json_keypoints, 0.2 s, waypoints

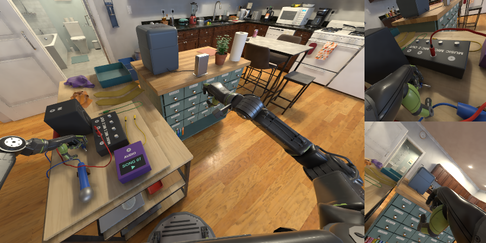R 579 -156 240, 59 24 -77, 71 29 64, 16, tips 17 25 106, 17 69 108, 6 43 74, -10 40 66, -21 39 60. L 465 473 32, -8 -36 -93, -97 23 0, 32, tips 15 -14 110, 16 -79 109, 6 -44 74, -10 -40 66, -21 -39 60. Base. Camera 103 -5 577, 70 -6 -72, -8 -100 0
{"right": {"points": [508.0, -185.1, 331.8, 566.4, -161.5, 228.1, 591.9, -151.0, 251.0], "thumb": [17.3, 25.3, 106.4], "index": [16.9, 68.9, 108.0], "middle": [6.5, 43.3, 73.7], "ring": [-9.8, 40.1, 65.8], "little": [-21.5, 38.7, 59.8]}, "left": {"points": [475.2, 515.8, 144.0, 439.7, 478.8, 32.4, 490.3, 467.1, 32.3], "thumb": [15.2, -14.2, 109.6], "index": [15.9, -78.6, 108.9], "middle": [6.4, -43.7, 74.2], "ring": [-10.2, -40.2, 66.1], "little": [-21.5, -39.2, 60.2]}, "base": [0.0, 0.0, 0.000]}

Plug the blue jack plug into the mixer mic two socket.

{"right": {"points": [508.3, -185.1, 331.6, 566.4, -161.5, 227.6, 592.5, -150.8, 251.1], "thumb": [16.4, 24.7, 106.1], "index": [16.4, 70.5, 107.6], "middle": [6.5, 43.3, 73.8], "ring": [-9.8, 40.1, 65.5], "little": [-21.3, 38.6, 59.8]}, "left": {"points": [475.2, 515.6, 144.1, 441.8, 478.7, 32.3, 488.2, 467.2, 32.5], "thumb": [16.7, -19.4, 106.6], "index": [16.9, -74.7, 107.9], "middle": [6.4, -43.4, 75.0], "ring": [-10.5, -40.3, 65.9], "little": [-21.5, -39.2, 59.2]}, "base": [-0.3, -0.2, 0.000]}
